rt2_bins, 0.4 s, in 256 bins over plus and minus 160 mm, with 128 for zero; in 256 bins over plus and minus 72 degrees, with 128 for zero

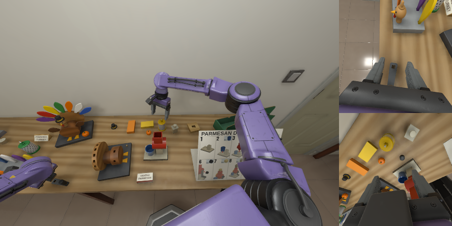R 581 -159 1063, -5 14 -99, -78 -63 -5, 80. L 515 469 928, 31 48 -82, 85 -53 0, 52. Base. Camera 125 -31 1547, 65 -27 -71, -38 -92 0

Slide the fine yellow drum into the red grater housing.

0 154 117 86 133 136 103 38 128 128 128 128 128 128 113 128 128 128
